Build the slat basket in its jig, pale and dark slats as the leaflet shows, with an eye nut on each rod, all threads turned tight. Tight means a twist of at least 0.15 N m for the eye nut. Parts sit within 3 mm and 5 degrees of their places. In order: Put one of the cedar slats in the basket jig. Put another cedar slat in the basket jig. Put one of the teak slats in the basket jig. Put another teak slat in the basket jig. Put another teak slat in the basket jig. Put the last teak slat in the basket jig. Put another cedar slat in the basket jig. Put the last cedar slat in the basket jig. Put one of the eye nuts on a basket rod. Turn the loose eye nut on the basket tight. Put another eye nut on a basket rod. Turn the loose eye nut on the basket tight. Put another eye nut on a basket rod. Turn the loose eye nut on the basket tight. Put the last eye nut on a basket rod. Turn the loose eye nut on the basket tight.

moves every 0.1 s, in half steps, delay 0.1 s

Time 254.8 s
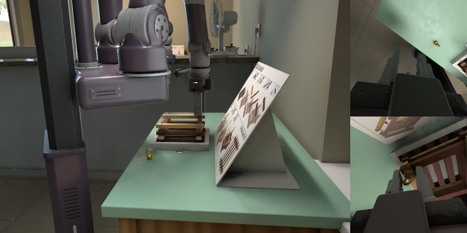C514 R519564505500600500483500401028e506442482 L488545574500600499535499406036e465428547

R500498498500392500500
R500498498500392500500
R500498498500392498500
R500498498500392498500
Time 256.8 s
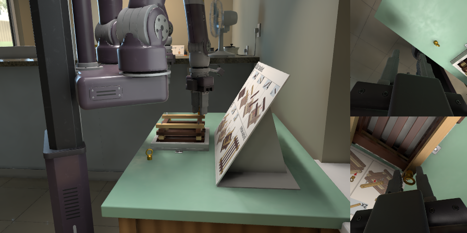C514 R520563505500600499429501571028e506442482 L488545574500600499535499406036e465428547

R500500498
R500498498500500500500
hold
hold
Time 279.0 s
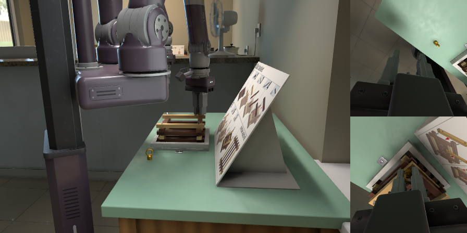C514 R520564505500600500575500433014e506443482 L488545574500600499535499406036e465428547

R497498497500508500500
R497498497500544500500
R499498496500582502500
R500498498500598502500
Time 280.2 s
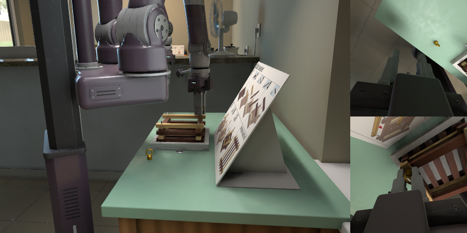C514 R520564505500600499456499410014e506443482 L488545575500600499535499406036e465428547

hold
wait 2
R499498496500498500522
hold
hold
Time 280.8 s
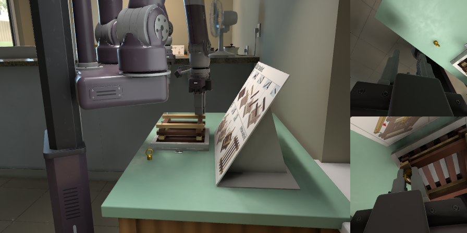C514 R520564505500600499460499408028e506442482 L488545574500600499535499406036e465428547

hold
R500494498 L498498500
R500472500 L492498518500492500500
R502448500 L483498536500484500500
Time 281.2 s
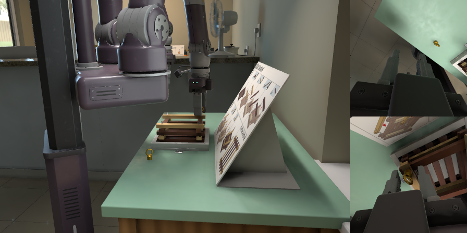C514 R520563505500600499460499408035e506441481 L488545575500600499536499407036e465428549

R510444500500492500500 L480498541500484500500
R518452498500484500500 L482498541500484500500
R520468498500476500500 L484498532502486502500
R514484499500468500500 L489498523502490502500
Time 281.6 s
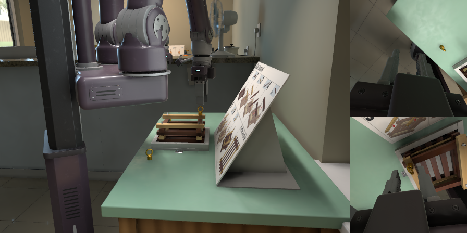C514 R523552505500600500468500405035e504434475 L484545585500600499547499412036e463429553

R512490499500466500500 L494498511
R514490497500466500500
R514492497500466498500
R512492497500466498500
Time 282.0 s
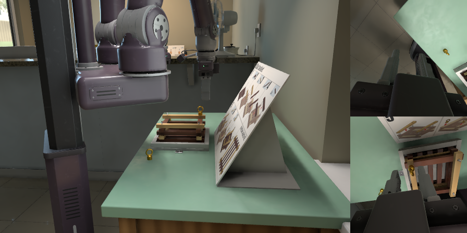C514 R526550505500600500494500400035e505434474 L484545587500600499550499414036e463430554

R512494497500466500500
R514494499500466500500
R516496499500466500500
R514496497500468500500
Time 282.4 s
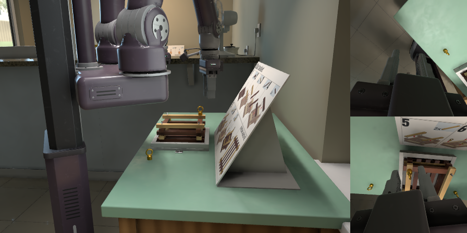C514 R529549505500600500521500402035e507434474 L483545587500600499550499413036e463430554

R514496499500466500500
R514496499500466498500
R514498497500466498500
R514498497500466500500
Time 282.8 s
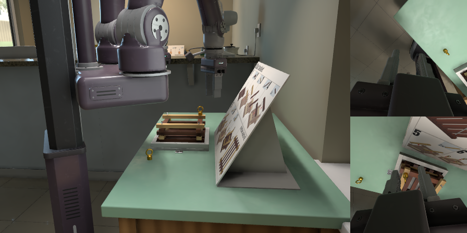C514 R532548505500600500546500411035e508434474 L484545587500600499550500413036e463430554

R514498499500466500500
R514498499500468500500
R514498497502468500500
R514500497502468500500
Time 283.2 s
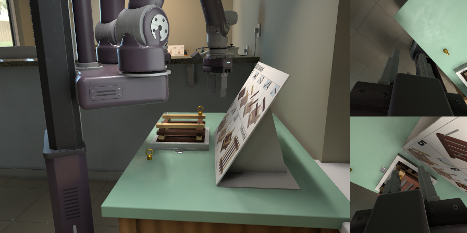C514 R535548506499600499565500424035e510435474 L484545587500600499550500413036e463430554

R508500498500480498500
R502498498
hold
hold
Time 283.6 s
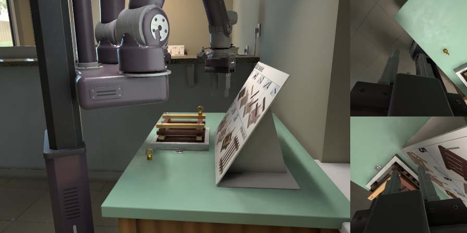C514 R537548506500600500576500435035e511435474 L484545587500600499550500413036e463430554

hold
hold
hold
L499496496
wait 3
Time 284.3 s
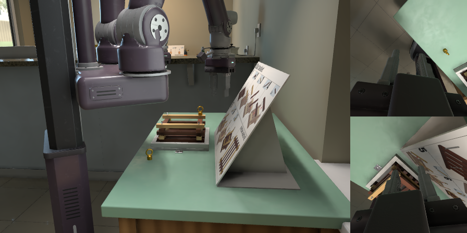C514 R537548506500600500575500434035e511435474 L484544587500600499550500413036e463429554

B497500497
B489501487
B478503473
B468504459
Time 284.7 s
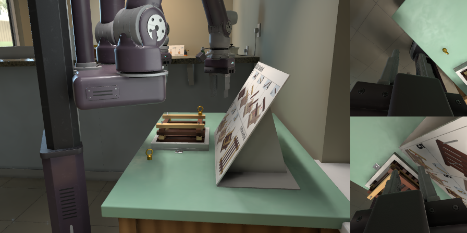C514 R535549501500600500573500431035e505435469 L484545584499600499546500411036e461429552

B458505447
B451507439
B446508433
B444508429
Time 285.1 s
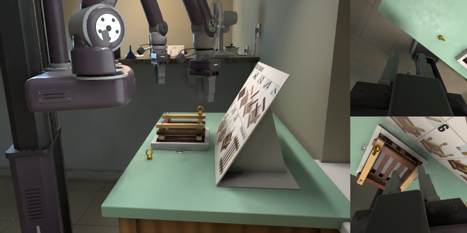C514 R516548480500600500559500419035e483435455 L482544571500600500530500404036e455429544

B443508428
B446508432
B450507438
B458506447
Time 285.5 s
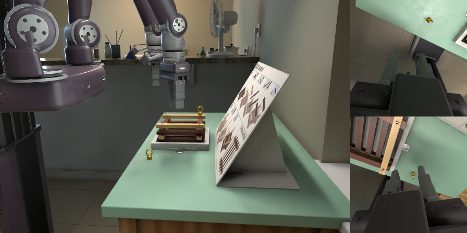C514 R492548460500600500541500409035e455435443 L477544557500600500509500400036e446429536

B467505458
B477503471
B488501486
hold
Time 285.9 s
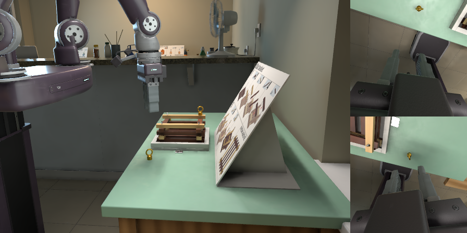C514 R479548454500600500532500405035e441435440 L474544552500600499500499400036e441429533

hold
hold
hold
hold
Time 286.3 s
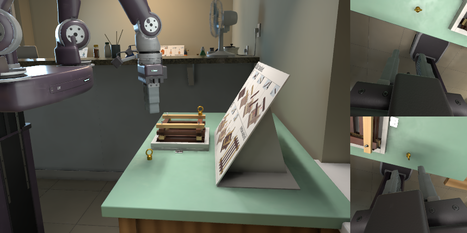C514 R481548454500600500532500405035e441435440 L475544552499600500500500400036e441429533

hold
hold
hold
R498520498
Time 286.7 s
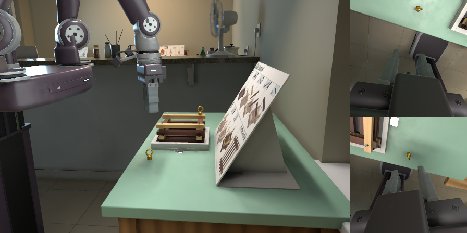C514 R480548454500600500532500405035e441435440 L475544552500600500500500400036e441429534

R496540499
R494544501
R496540501
R496532499
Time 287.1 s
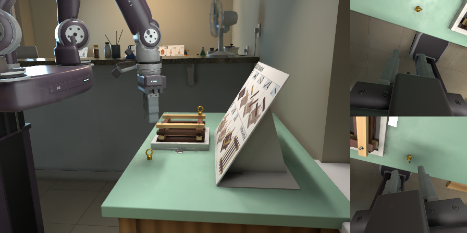C514 R480558455500600500532500405035e446441442 L475544552500600500500500400036e441429533

R496524499500498500500
hold
R498502498
hold
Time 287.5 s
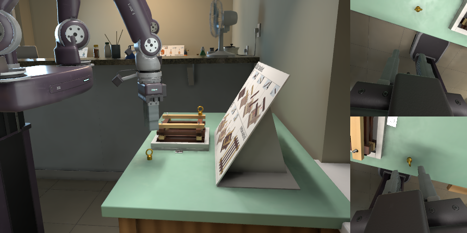C514 R480561455500600499533500406035e447443443 L475544552500600500500500400036e441429534

hold
R493522495500496500500
R487546495500492500500
R486558493502488498500
R491560494502488498500
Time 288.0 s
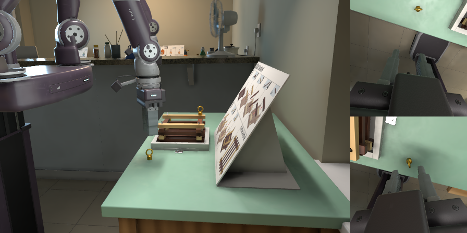C514 R478568454499600499537500407035e451449444 L475544552500600500500500400036e441429533

R491558496500492500500
R493554497
R497542497
R498528498
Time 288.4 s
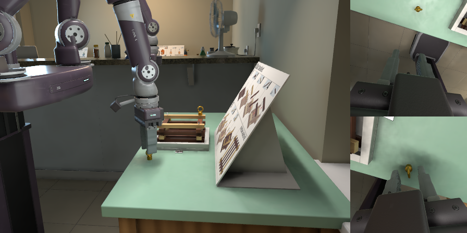C514 R477581453499600499542500409035e456459445 L475544552500600500500500400036e441429533

R498514498
R498504498
hold
hold
